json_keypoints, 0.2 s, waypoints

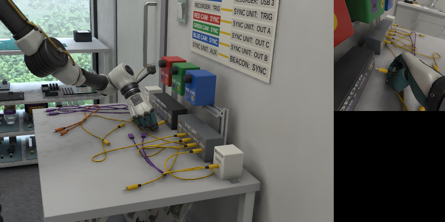R 295 -644 7, 16 -41 -90, -90 -43 3, 0, tips 16 38 106, 19 53 108, 6 45 62, -10 43 56, -22 42 50. Base. Camera -955 -890 494, 94 16 -31, 17 -98 3
{"arm": {"points": [275.3, -595.1, 115.1, 303.8, -640.1, 7.1, 285.8, -648.6, 7.7], "thumb": [15.9, 38.4, 105.8], "index": [18.8, 53.5, 108.3], "middle": [6.3, 45.3, 62.3], "ring": [-9.9, 43.1, 55.6], "little": [-21.8, 41.8, 50.5]}, "base": [0.0, 0.0, 0.000]}

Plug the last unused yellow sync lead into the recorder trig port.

{"arm": {"points": [279.4, -601.6, 114.6, 308.1, -646.5, 6.6, 290.1, -655.3, 7.3], "thumb": [18.0, 45.2, 102.6], "index": [19.9, 46.3, 104.1], "middle": [6.3, 45.4, 62.2], "ring": [-10.0, 43.3, 55.5], "little": [-21.5, 41.8, 50.4]}, "base": [-0.4, -0.1, 0.000]}
